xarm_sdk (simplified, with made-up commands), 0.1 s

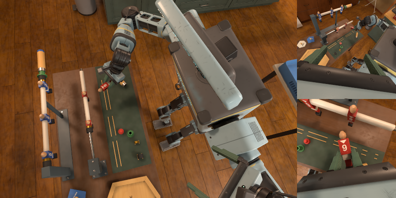R 442 -218 165, 43 11 -90, 44 -89 11, 28. L 253 291 557, 37 -65 -66, -83 -55 8, 110. Base. Camera 445 239 1075, -19 -32 -93, -95 31 9
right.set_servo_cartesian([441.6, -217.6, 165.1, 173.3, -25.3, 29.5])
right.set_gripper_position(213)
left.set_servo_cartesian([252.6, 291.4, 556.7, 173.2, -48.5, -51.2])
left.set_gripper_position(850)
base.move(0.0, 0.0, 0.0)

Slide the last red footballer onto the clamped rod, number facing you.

right.set_servo_cartesian([451.1, -267.2, 168.8, 173.8, -28.4, 21.2])
right.set_gripper_position(0)
left.set_servo_cartesian([252.6, 291.4, 556.6, 173.2, -48.4, -51.2])
base.move(-0.1, -0.2, 0.0)
